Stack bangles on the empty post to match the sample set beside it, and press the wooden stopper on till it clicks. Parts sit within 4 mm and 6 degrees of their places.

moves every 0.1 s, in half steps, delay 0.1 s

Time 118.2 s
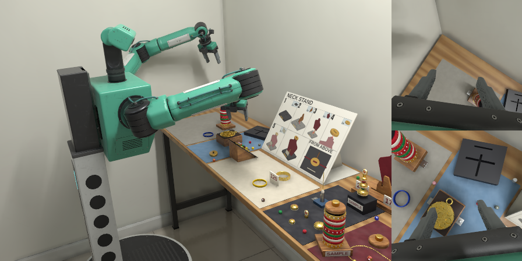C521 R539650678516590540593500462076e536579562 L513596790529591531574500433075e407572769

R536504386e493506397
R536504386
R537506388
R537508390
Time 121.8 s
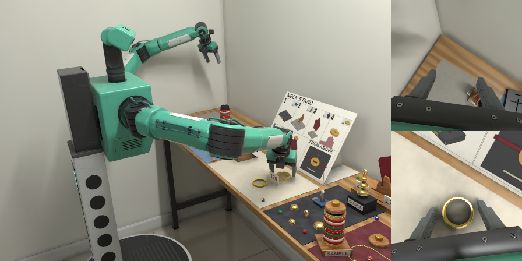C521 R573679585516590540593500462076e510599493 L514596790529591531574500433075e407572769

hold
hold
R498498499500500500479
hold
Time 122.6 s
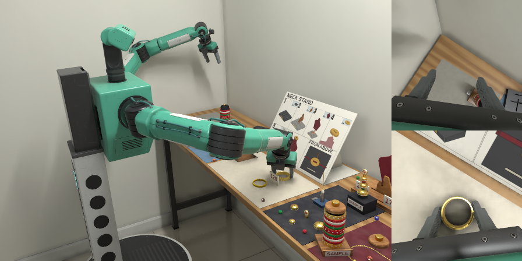C521 R573679585516591539593500462057e510599493 L514596790529591531574500433075e407572769

R494444508e498484499
R483428533e506472509
R473426560e520474524
R467436584e532472538
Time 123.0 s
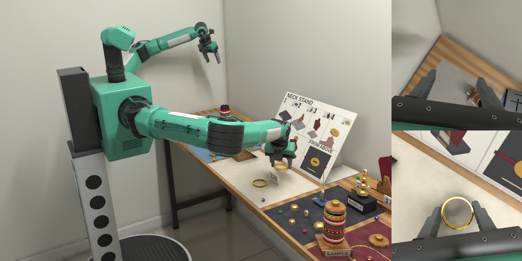C521 R570667591516590540593500462057e511595494 L513596789529591531574500433075e407572769

R465448595
R466458599
R465462603
R465468603
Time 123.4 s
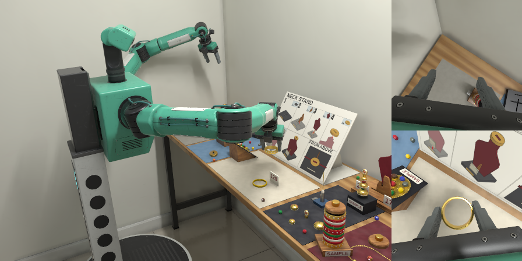C521 R563657612516591539593500462057e520589506 L514596790529591531574500433075e407572769

R465470603e544468580
R464472606
R464472606
R466476605
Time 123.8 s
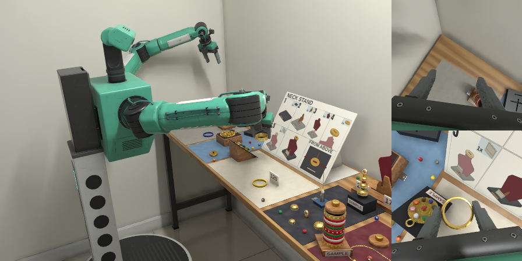C521 R556652634516591539593500462057e528583523 L514596790529591531574500433075e407572769

R468478605e531474604
R466478607
R466478605
R468480605
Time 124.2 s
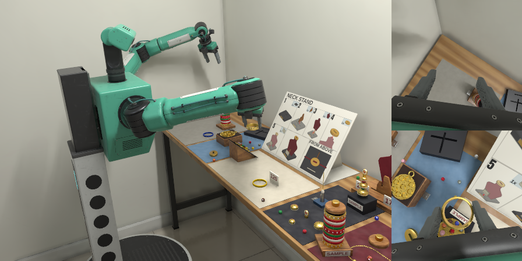C521 R549648657516591539593501462057e534578544 L514596790529591531574500433075e407572769

R468480605
R466482605e504486608
R466482605
R466484605
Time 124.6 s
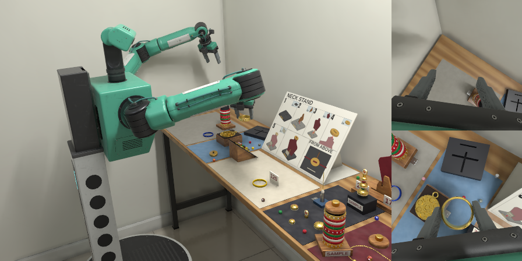C521 R543644679515591539593501462057e535575566 L514596790529591531574500433075e407572769

R468486605
R468486605
R468486605501500498500
R468488605e469504610
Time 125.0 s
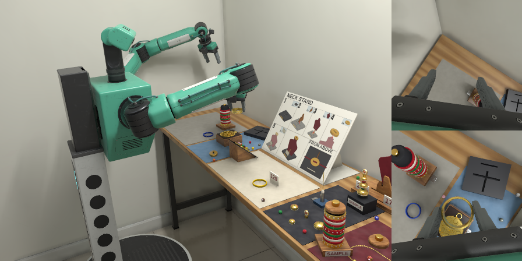C521 R536642702516591539593500462057e532576589 L514596790529591531574500433075e407572769

R466488605e462504608
R466488605
R468490605
R468492605
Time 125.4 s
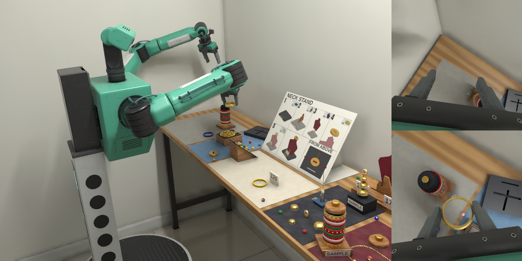C521 R529640725516591539593500462057e523577610 L513596790529591531574500433075e407572769

R469494600
R474498580
R481500556
R490500527
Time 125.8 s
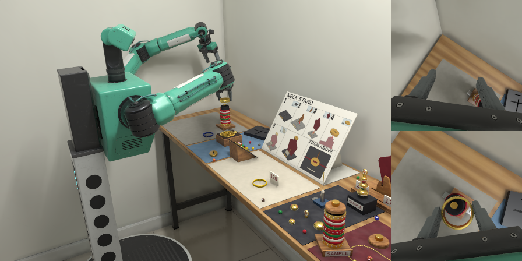C521 R524640742516591539593500462057e512582628 L513596790529591531574500433075e407572769

R498498507
hold
hold
hold
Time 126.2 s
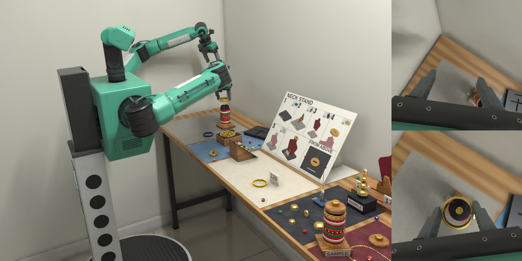C521 R524640744516591539593500462057e511583629 L514596790529591531574500433075e407572769

hold
hold
R501496494
hold
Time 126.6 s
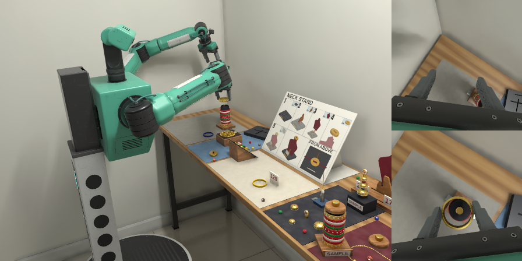C521 R524640744516590539593500462057e511583629 L513596790529591531574500433075e407572769

hold
hold
R500506498
R501516498
R501526496
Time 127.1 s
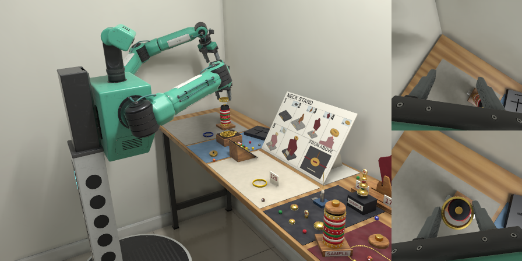C521 R524641744516590539593500462057e512584629 L513596790529591531574500433075e407572769

R499530496
R497534497
R497534497
R499530496
